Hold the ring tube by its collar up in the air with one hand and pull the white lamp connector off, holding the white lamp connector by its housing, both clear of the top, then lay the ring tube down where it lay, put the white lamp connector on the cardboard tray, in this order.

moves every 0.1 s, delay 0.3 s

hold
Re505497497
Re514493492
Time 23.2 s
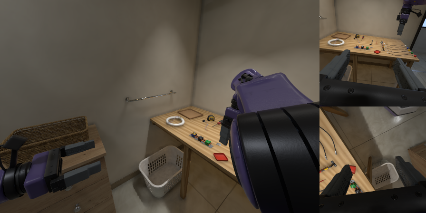C520 R573568343500600500407500464094e533519270 L455561317580507560560505420094e374563209 E479520

Re523490488
Re524490488
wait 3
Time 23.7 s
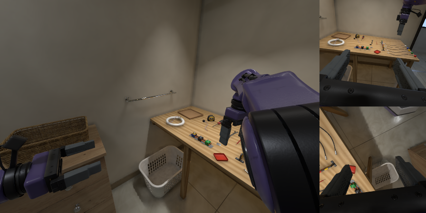C520 R573568343500600500407500464094e536517268 L455561317580507560560505420094e374564209 E479520

hold
hold
hold
B500500496
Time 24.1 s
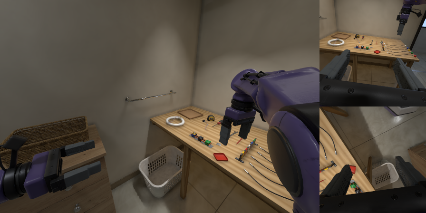C520 R573568343500600500407500464094e540515266 L455561317580507560560505420094e374564209 E479520

B500500488
B500500477
R501500500 B500500467
R502500500 L502500500 B500500457
R502500499 B500500447
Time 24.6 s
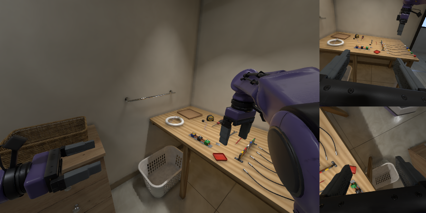C520 R573568343500600500407500464094e540515266 L455561317580507560560505420094e374564209 E479520

B500500439
L501500501 B500500432
B500500426
R501500500 L501499501 B500500420
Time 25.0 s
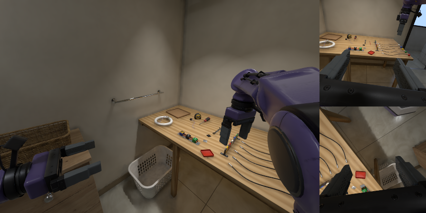C520 R574568343500600500407500464094e540515266 L455561317580507560560505420094e374564209 E479520

B500500416
B500500413
B500500411
B500500411
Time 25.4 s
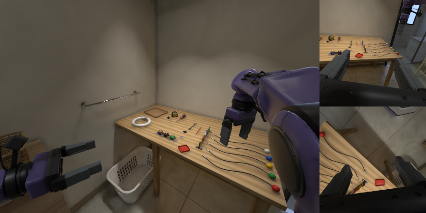C520 R574568342500600500407500464094e540515266 L455561317580507560560505420094e374563209 E479520

B500500413
B500500416
B500500420
B500500424
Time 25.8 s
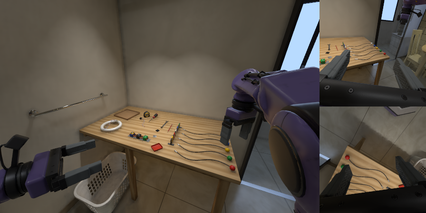C520 R574568342500600500407500464094e540515266 L455561317580507560560505420094e374563209 E479520

B500500431
B500500438
B500500447
L499500499 B500500456
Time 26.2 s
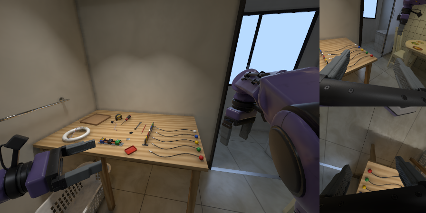C520 R574568342500600500407500464094e540515266 L455561317580507560560505420094e374563210 E479520

R499500500 B500500466
B500500476
R498500500 L499500499 B500500487
L498500499 B502500497
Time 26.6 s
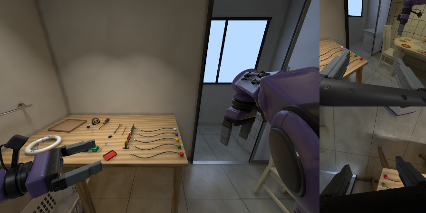C520 R574568343500600500407500464094e540515266 L455561317580507560560505420094e374563210 E479520

B507500506
B515500513
R499500502 L499501502 B524500520
B532501526
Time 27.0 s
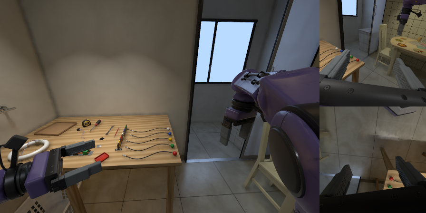C520 R574568343500600500407500464094e540515266 L455561317580507560560505420094e373563209 E479520

R498500503 L499501502 B540501532
B547502537
R498500501 B554502541
B560502547
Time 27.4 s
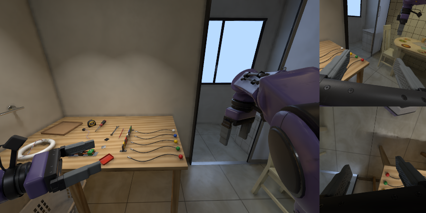C520 R573568343500600500407500464094e540515266 L455561317580507560560505420094e373564209 E479520

L498501501 B565503550
B570503554
B573504557
B576504558
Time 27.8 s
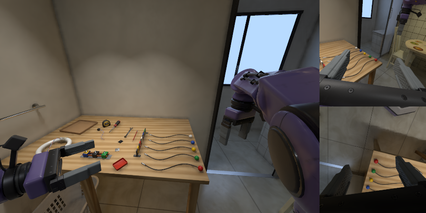C520 R573568343500600500407500464094e539515266 L455561317580507560560505420094e373564209 E479520

R499500501 B577504561
B578504559
R499500500 B577504560
B576504560
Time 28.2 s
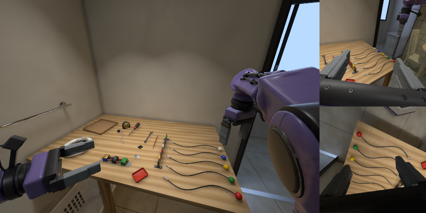C520 R573568343500600500407500464094e539515266 L455561317580507560560505420094e373564209 E479520

B574504557
B571504555
B567504551
B562503547
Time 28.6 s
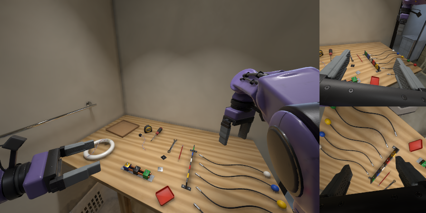C520 R573568343500600500407500464094e540515266 L455561317580507560560505420094e373564209 E479520

B556503542
B549502537
R501499498 B542502532
L501499498 B535502525
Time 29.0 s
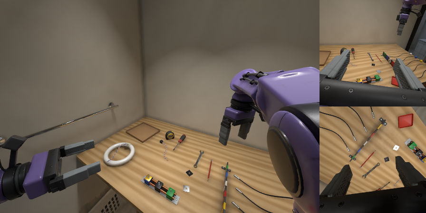C520 R573568343500600500407500464094e540515265 L455561317580507560560505420094e374564208 E479520

B527501520
B518501512
R502499498 L502499499 B509501506
hold
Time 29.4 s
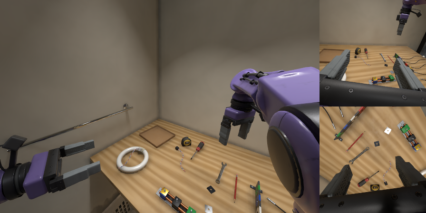C520 R573568343500600500407500464094e540515265 L455561317580507560560505420094e374564208 E479520

hold
hold
hold
hold
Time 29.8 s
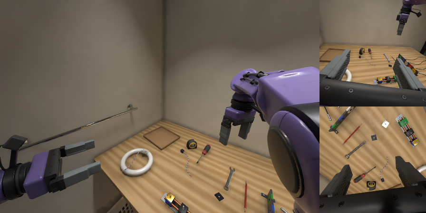C520 R573568343500600500407500464094e540515265 L455561317580507560560505420094e374563209 E479520

hold
hold
hold
hold
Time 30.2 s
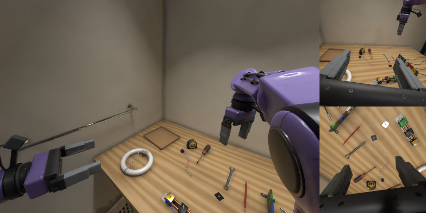C520 R573568343500600500407500464094e540515266 L455561317580507560560505420094e374563209 E479520

B500500500 E503501
E521510
E551524
E586540
E611551
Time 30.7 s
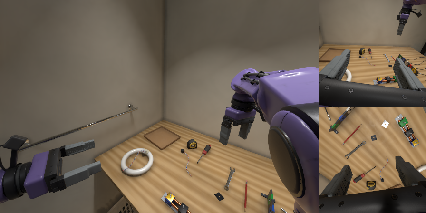C520 R574568343500600500407500464094e540515266 L455561317580507560560505420094e374563209 E480520

E619555
E606549
E575535
hold
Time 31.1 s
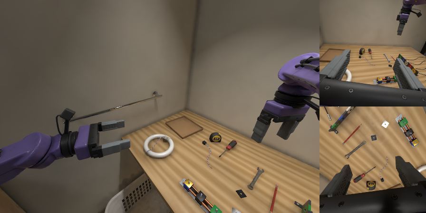C527 R602565320500600500400500490094e549513255 L481558327593507537537505407094e374561244 E495527

hold
hold
hold
hold
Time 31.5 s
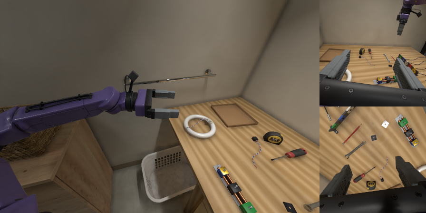C537 R628561280500600500404500527094e556509238 L518554329600507501501505400094e388557291 E516537

hold
R498501504500503501500 L503501501502501501500
R496502510500508502496 L507502503504501502492
R492505518501514503500 L513504506507502504500
R489507524501519504500 L518505509510503505495
R487508529501523505500 L521506511512504506500
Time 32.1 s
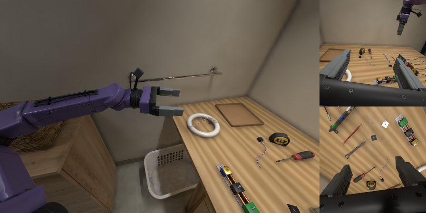C537 R629561277500600500404500529094e556509237 L520554329600507499499505400094e390557294 E517537

R486509532501525505495 L522507512514504507494
R485509533502526505500 L523508512514504507500
R485510533502526505500 L523509512514504508494
R485509533502526506500 L523509512514504507500
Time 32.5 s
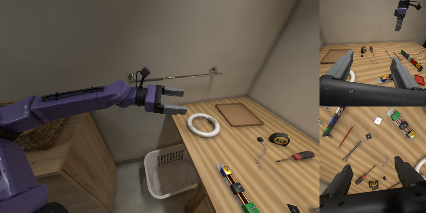C537 R627563283496600501411496545090e556510240 L525556331599512497495514401081e394553297 E517537

R485510533502526506495e500507516 L523509512514505508495
R485511533502526506500e500508516 L523509513514505507500
R485511533502526506500e498508516 L523509513514504507494
R485511533502526506500 L522510513514504507500
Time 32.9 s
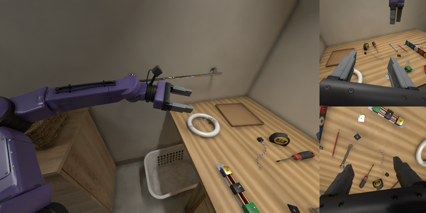C537 R622566294492600504427491568085e557511245 L532558335598520495489528405069e402548302 E517537

R485511533501526506495 L522510512514504507494
R485511533501526505500 L522511512514504508500
R486512533501526505497 L522511513514504508494
R486512533502526505500e502504507 L522512513514504508500
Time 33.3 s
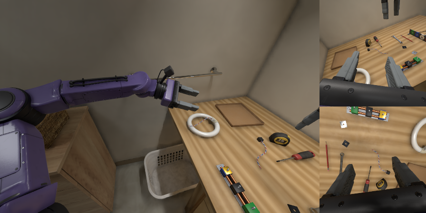C537 R617569304487599509449486585080e556514249 L539561339596529493482540410058e411544306 E517537

R486513532502526506500e506501503 L521512512514504507495
R486512533502526506500e507500501 L521513512514504507500
R486513532502526506495e508500501 L521514511514504507500
R486513532502526505500e504502504 L521515511514504507500
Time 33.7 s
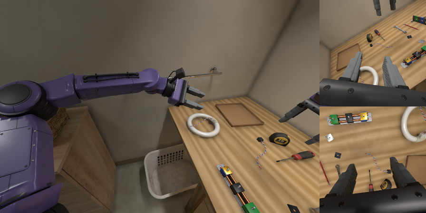C537 R613573314485598513475483595072e556516253 L545564343592538494474551418046e420541308 E517537

R486514532502526505500e504503505 L520516511514504507497
R487514532502526505500e505503504 L520516511514504507500
R487515532502526505495e506503505 L519517510514504507500
R487515532502526506500e507503505 L518519508514504507500
